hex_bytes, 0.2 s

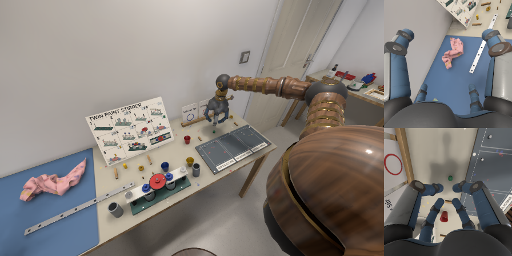R 153 633 752, -5 100 8, -19 7 -98, 39, tips 0 -29 179, 29 0 178, 0 29 179, -29 0 179. L -720 442 117, 15 54 83, 99 -12 -10, 195, tips 0 110 179, 110 0 179, 0 -110 179, -110 0 179. Base. Camera 753, 0 68 73, 100 0 0

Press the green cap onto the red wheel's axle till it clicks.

85E7829C37478898DBCCE800800800800800800800800800800800800803803803800800800000800800800800800800800800800800800800800800800
